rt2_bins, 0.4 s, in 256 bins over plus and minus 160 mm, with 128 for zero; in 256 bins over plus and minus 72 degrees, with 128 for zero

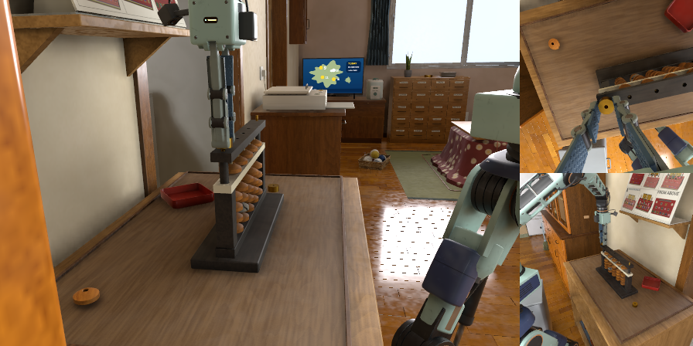R 557 -210 227, 0 0 -100, -65 -76 0, 25. Base. Camera 846 346 339, -51 -81 -27, -84 54 -2

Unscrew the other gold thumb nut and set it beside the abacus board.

0 128 128 136 128 128 128 224 128 128 128
